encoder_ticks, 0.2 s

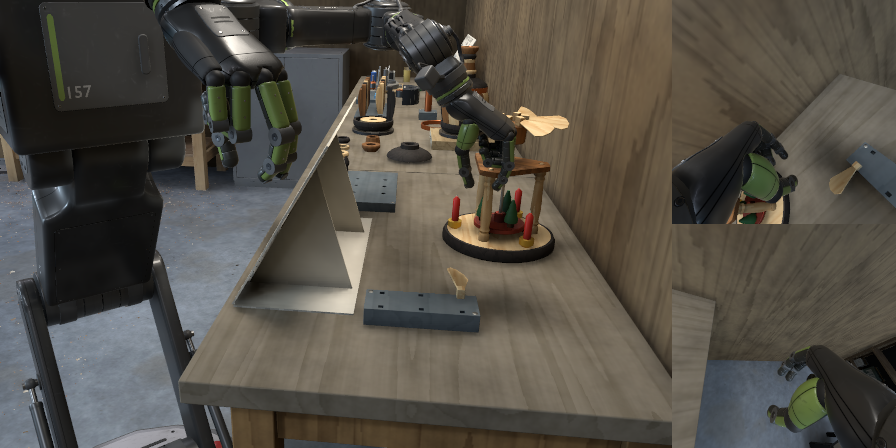R joints 101 21 -84 97 -112 81 -116, 523 5 320, 0 1 -100, 97 23 0, 45, tips 15 17 124, 24 77 126, 6 77 125, -10 40 66, -22 40 59. L joints 84 89 -88 121 52 -78 74, 412 462 193, -3 4 -100, -78 -62 0, 14, tips 15 -26 125, 15 -67 125, 6 -43 74, -10 -41 66, -21 -39 60. Torso joints 451. Base. Camera 1004 -238 464, -76 54 -36, 57 82 1
3197,2286,1088,3147,774,2971,732,45,15,17,124,24,77,126,6,77,125,-10,40,66,-22,40,59,3000,3061,1052,3421,2634,1164,2895,14,15,-26,125,15,-67,125,6,-43,74,-10,-41,66,-21,-39,60,451,0,0,2048

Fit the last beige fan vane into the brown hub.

3197,2286,1088,3147,774,2971,732,45,15,17,124,24,77,126,6,76,125,-10,41,66,-21,40,59,2937,2999,1016,3407,2557,1170,3040,14,15,-27,125,15,-67,125,6,-43,74,-10,-41,66,-21,-39,60,451,0,0,2048
